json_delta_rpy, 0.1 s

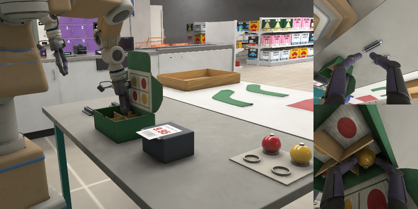R 443 -36 50, 19 -4 -98, 69 72 10, 39, tips 0 -27 146, 0 28 146. L 350 281 201, 14 -11 -98, 65 76 0, 18, tips 0 17 146, 0 -17 147. Base. Camera -194 -915 358, 65 72 -24, 74 -67 -3

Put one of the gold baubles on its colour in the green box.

{"right": {"grip": 0.34, "thumb": {"thumb_x": 0.0, "thumb_y": -2.0, "thumb_z": 0.0}, "index": {"index_x": 0.0, "index_y": 1.5, "index_z": 0.2}}}
